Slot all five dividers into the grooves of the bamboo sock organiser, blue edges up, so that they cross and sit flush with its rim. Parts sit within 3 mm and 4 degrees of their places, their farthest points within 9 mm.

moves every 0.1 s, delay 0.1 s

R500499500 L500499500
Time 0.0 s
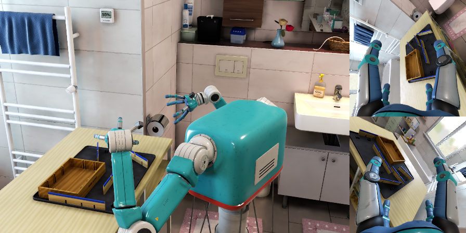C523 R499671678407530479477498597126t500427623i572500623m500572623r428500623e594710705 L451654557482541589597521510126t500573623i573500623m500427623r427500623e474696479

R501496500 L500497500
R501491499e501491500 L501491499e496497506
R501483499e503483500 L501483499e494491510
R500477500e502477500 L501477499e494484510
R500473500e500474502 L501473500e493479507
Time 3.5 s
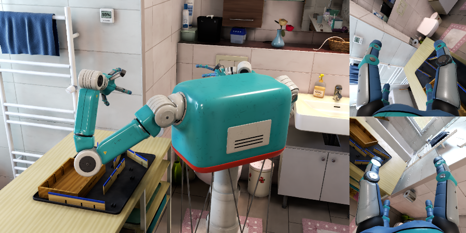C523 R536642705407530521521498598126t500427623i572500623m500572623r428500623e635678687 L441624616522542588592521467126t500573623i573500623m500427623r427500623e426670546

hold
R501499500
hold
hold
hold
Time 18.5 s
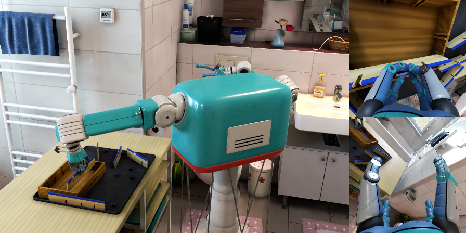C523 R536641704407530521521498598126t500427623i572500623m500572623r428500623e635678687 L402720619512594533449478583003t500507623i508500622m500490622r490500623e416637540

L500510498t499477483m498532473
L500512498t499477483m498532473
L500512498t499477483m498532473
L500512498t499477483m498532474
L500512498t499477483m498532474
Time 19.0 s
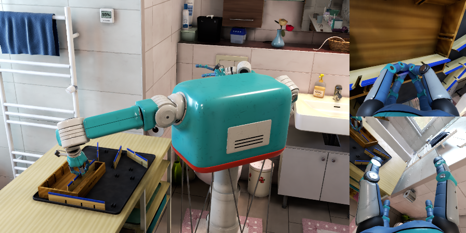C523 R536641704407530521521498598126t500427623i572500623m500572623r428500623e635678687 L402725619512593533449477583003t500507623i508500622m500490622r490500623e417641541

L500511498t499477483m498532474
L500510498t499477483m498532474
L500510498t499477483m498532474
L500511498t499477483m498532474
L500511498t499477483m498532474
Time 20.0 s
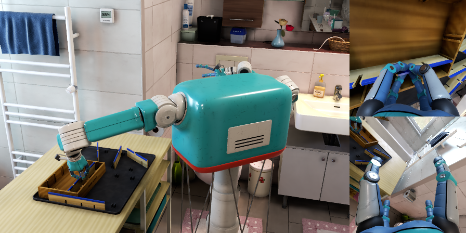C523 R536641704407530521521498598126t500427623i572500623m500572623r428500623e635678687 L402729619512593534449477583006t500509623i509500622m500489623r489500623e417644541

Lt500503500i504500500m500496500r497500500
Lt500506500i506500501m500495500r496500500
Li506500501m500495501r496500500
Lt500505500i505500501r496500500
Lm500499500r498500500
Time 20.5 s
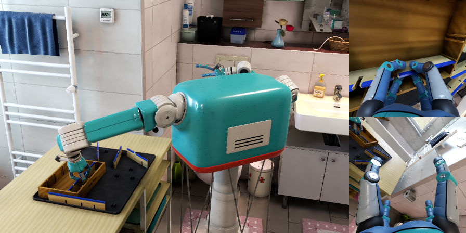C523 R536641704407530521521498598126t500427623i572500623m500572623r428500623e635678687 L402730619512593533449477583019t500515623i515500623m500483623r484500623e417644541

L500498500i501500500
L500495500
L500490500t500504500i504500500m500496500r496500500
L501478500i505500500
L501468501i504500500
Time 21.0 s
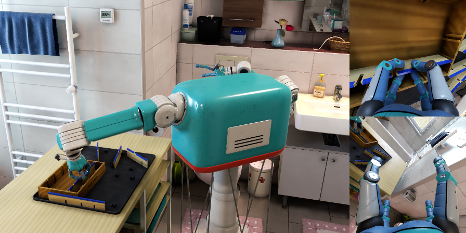C523 R536641704407530521521498598126t500427623i572500623m500572623r428500623e635678687 L402727619512593533449477583024t500519623i518500623m500481623r481500623e417643541

L504466506500499500500t500502500m500498500
L508471513
L515482524500498500500
L522492534500497500500
L527498541500496500500
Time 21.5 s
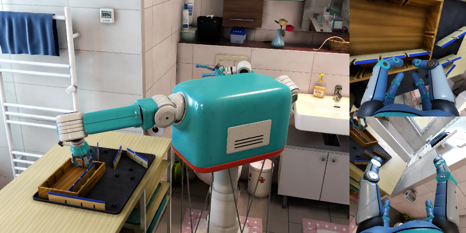C523 R536641704407530521521498598126t500427623i572500623m500572623r428500623e635678687 L408714629511594533446477581030t500522623i521500623m500479623r479500623e415637545

L529499545500496500500
L530500547500495501500
L531500548500494501500
L531502547500494501500
L530504546500494501500
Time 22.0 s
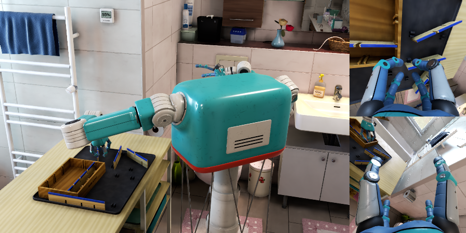C523 R536641704407530521522498598126t500427623i572500623m500572623r428500623e635678687 L423714654506594534439477576030t500522623i521500623m500479623r479500623e415652564

L528506543500495501500
L525508539500497500500
L519509529500498500500
L512509518
L506507509
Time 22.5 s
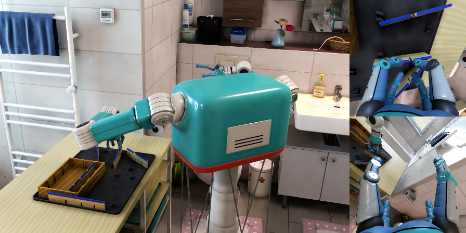C523 R536641704407530521521498598126t500427623i572500623m500572623r428500623e635678687 L433719673503594533435477573030t500522623i521500623m500479623r479500623e420662583

L503505502
L500502500
hold
L500499499
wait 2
L500504499501499500500
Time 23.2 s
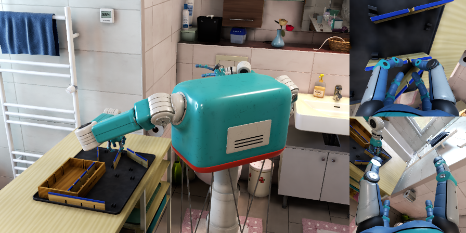C523 R536641704407530521521498598126t500427623i572500623m500572623r428500623e635678687 L434721674503594534435476573030t500522623i521500623m500479623r479500623e420663584

L500510499t500495500i496500500m500504500r504500500
L501516499t500494500i495500500m500505500r505500500
L501518499t500494500i495500500
L500514499500500501500t500494500i495500500m500505500r505500500
L500508500t500494500i495500500m500505500r505500500
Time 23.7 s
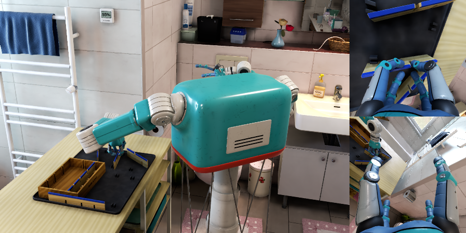C523 R536641704407530521521498598126t500427623i572500623m500572623r428500623e635678687 L434728674503594534435476572020t500516623i517500623m500483623r483500623e422667584

Lt500494500i495500500m500505500r505500500
L500500499t500494500i495500500m500505500r505500500
Lt500494500i495500500m500505500r505500500
Lt500499500i494500500m500501500r501500500
Li494500499
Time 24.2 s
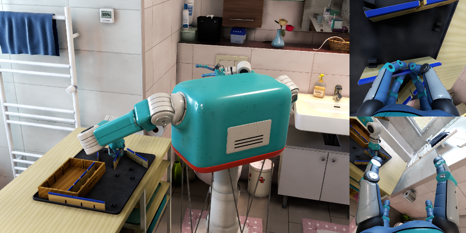C523 R536641704407530521521498598126t500427623i572500623m500572623r428500623e635678687 L434730674503594534435475572008t500509625i511500624m500488624r488500624e423667584

Lt500493496i493500496m500508496r508500496
Lt500482490i481500487m500522487r522500487
L501496499t500475483i471500476m500533475r533500475
L501490500t500474480i468500472m500534471r535500471
L500477500t500475481i469500473m500533472r533500472
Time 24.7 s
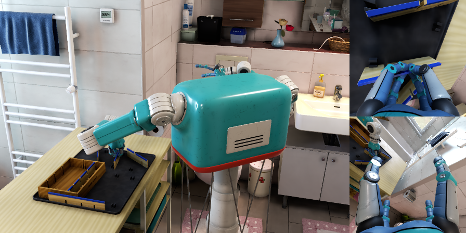C523 R536641704407530521521498598126t500427623i572500623m500572623r428500623e635678687 L434729674503594534435476572003t500507623i508500622m500490623r490500623e422667584

L500465500
L500459500500499499500
L500461498500496499500
L496472493500490500500
L492484487499485500500
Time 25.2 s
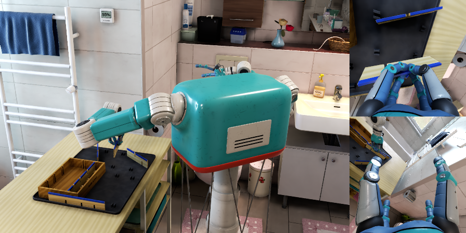C523 R536641704407530521521498598126t500427623i572500623m500572623r428500623e635678687 L433711673500594534430476567003t500507623i507500622m500490623r490500623e418659582

L486493478499482499500
L480496470499481499500
L475498462499480499500
L471498457499480499500
L470499455499480499500
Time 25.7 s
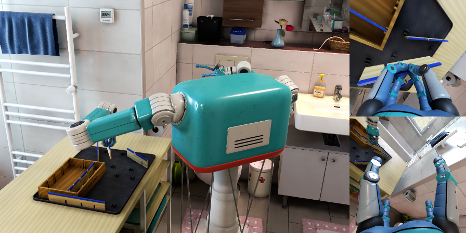C523 R536641704407530521521498598126t500427623i572500623m500572623r428500623e635678687 L424709658491595531412478542003t500507623i507500622m500490623r490500623e416656571

L469499455499481499500
L469498454499481500500
L469497454499481500500
L469498454499480499500
L468498454498480499500
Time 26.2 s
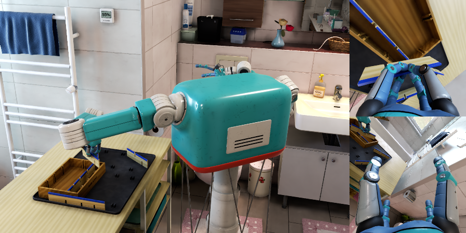C523 R536641704407530521521498598126t500427623i572500623m500572623r428500623e635678687 L407709633482595525402480508003t500507623i507500622m500490623r490500623e415645550

L468498455498481500500
L469498456499481500500
L472499459499480500500
L475500464499480499500
L481502472499481499500e502483496
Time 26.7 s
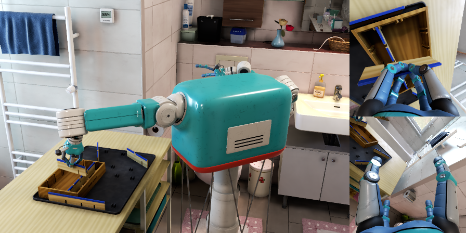C523 R536641704407530521521498598126t500427623i572500623m500572623r428500623e635678687 L390710608476596513407481469003t500507623i507500622m500490623r490500623e418627536

L486504480499482500500
L492504488499486500500
L497504494499491500500
L499502498
L500500500500499500500
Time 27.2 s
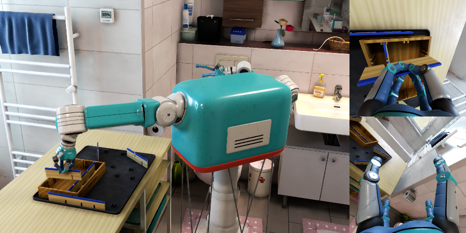C523 R536641704407530521521498598126t500427623i572500623m500572623r428500623e635678687 L386712602474596506416481450003t500507623i507500622m500490623r490500623e418627536

hold
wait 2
L500504498502500499500
L500509497503500498500
L500510498
L500508500
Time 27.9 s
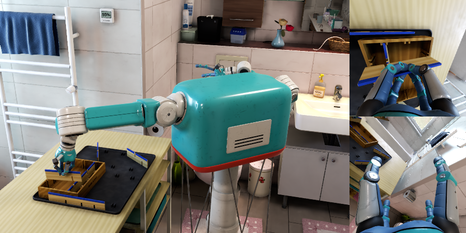C523 R536641704407530521521498598126t500427623i572500623m500572623r428500623e635678687 L386715601476597509416484449003t500507623i507500622m500490623r490500623e418629535

L498505500
L497503500501500501500t499476482m499533472r533500472
L498503499501500503500t499476482m499533472
L501504499501500505500t499476482m499533472
L503505499501500506500t499476482m499533472
